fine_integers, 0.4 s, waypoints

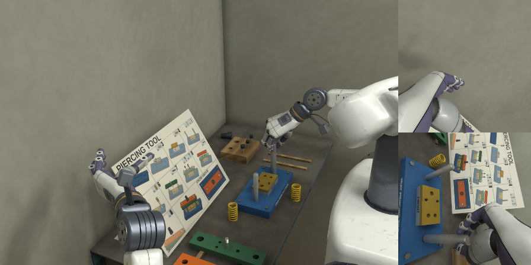R 433 -524 965, 33 -30 -89, 67 74 -1, 12, tips 16 32 124, 24 59 125, 7 60 126, -10 42 56, -22 42 51. L 586 46 1196, 28 -95 13, -96 -28 2, 96, tips 15 12 123, 21 -106 124, 4 -106 125, -13 -107 122, -28 -104 102. Base. Camera 43 628 1632, 46 -77 -45, -87 -48 -6
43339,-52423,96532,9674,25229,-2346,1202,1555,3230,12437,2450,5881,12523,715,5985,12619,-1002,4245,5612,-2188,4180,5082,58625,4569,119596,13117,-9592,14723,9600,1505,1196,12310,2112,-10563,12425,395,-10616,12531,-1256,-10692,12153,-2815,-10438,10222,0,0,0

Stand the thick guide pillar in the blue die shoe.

43324,-52404,95596,9671,25227,-2349,0,1648,5081,11834,2234,5104,12246,618,4938,12165,-1023,4226,5597,-2138,4150,5095,58615,4614,119598,13115,-9589,14725,9600,1503,1196,12310,2112,-10563,12425,394,-10616,12531,-1257,-10692,12153,-2816,-10437,10222,0,0,0
